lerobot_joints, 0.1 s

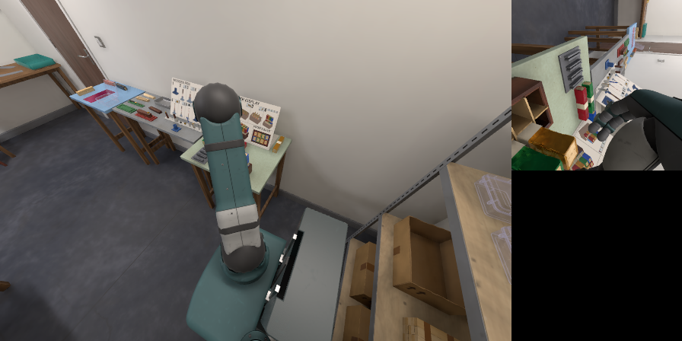R joints 51 31 123 -30 -64, 401 -456 203, -10 -73 -67, 99 -9 -5, 47, tips 15 16 124, 24 78 125, 6 78 125. Torso joints 708. Base. Head -64 50. Camera -26 104 855, 28 -58 -77, -90 -44 0
{"j1.pos": 50.8, "j2.pos": 30.8, "j3.pos": 123.5, "j4.pos": -29.7, "j5.pos": -63.9, "grip.pos": 49, "thumb_x.pos": 14.9, "thumb_y.pos": 15.8, "thumb_z.pos": 124.4, "index_x.pos": 23.9, "index_y.pos": 77.8, "index_z.pos": 125.4, "middle_x.pos": 6.4, "middle_y.pos": 77.9, "middle_z.pos": 125.0, "t1.pos": 708.0, "forward.pos": 0.0, "left.pos": 0.0, "turn_left.pos": 0.0, "pan.pos": -64.0, "tilt.pos": 50.1}

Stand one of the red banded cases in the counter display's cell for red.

{"j1.pos": 54.4, "j2.pos": 27.7, "j3.pos": 125.1, "j4.pos": -25.5, "j5.pos": -54.9, "grip.pos": 49, "thumb_x.pos": 15.0, "thumb_y.pos": 15.5, "thumb_z.pos": 124.4, "index_x.pos": 23.8, "index_y.pos": 77.9, "index_z.pos": 125.4, "middle_x.pos": 6.4, "middle_y.pos": 77.9, "middle_z.pos": 125.0, "t1.pos": 707.9, "forward.pos": 0.2, "left.pos": 0.0, "turn_left.pos": 0.0, "pan.pos": -64.0, "tilt.pos": 50.1}
